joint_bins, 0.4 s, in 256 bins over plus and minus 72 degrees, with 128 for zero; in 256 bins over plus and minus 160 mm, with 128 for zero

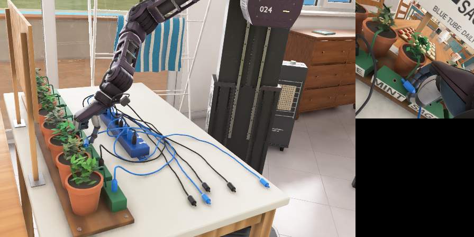R joints -21 55 -6 83 7 -42 94, 327 -530 55, 14 0 -99, 47 -88 6, 17, tips 12 25 104, 20 55 105, 5 54 105, -9 34 50, -18 33 45. Torso joints 817. Base. Camera 1209 -298 536, -92 3 -40, -1 100 9

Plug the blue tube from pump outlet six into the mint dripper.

129 128 128 128 128 127 128 60 128 128 129 128 128 128 128 129 129 128 126 130 128 128 130 128 128 128 128
